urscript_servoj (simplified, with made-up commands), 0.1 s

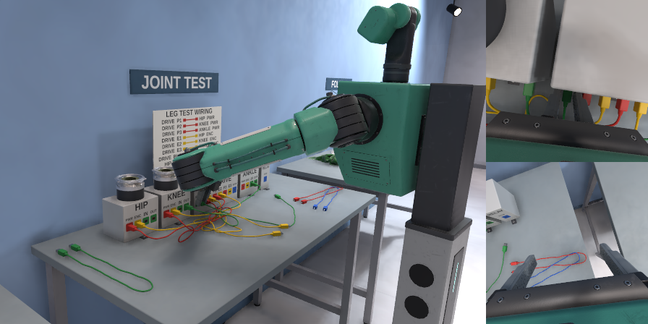R joints 113 83 -107 110 -96 75 -153, 554 -499 293, 38 0 -93, 0 -100 0, 110. L joints 62 42 -77 98 49 -78 65, 650 222 59, 34 6 -94, 14 -99 -1, 22. Torso joints 692. Camera -418 1121 537, 67 -71 -22, -72 -70 4
right: servoj([1.9794, 1.4526, -1.8624, 1.9207, -1.6684, 1.3143, -2.6619])
right: rq_move(0)
left: servoj([1.0742, 0.7262, -1.3496, 1.7104, 0.8615, -1.3549, 1.1395])
left: rq_move(205)
set_torso([0.692])

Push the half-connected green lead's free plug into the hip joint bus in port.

left: servoj([1.0843, 0.7356, -1.3414, 1.7400, 0.8712, -1.3789, 1.1474])
